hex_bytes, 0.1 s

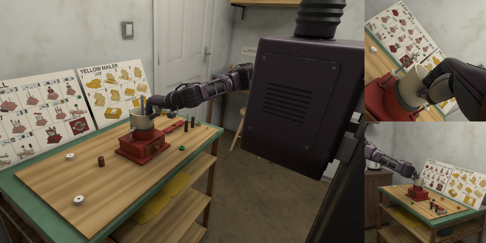R -106 340 745, -34 88 32, -80 -45 39, 0, tips 13 31 104, 16 43 105, 2 41 104, -10 46 101, -23 39 91. Base. Camera 523, 2 43 90, 100 -5 0

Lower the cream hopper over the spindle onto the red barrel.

800800800800800800FFF80877682580984D8167E682881A800800800800800800800800800
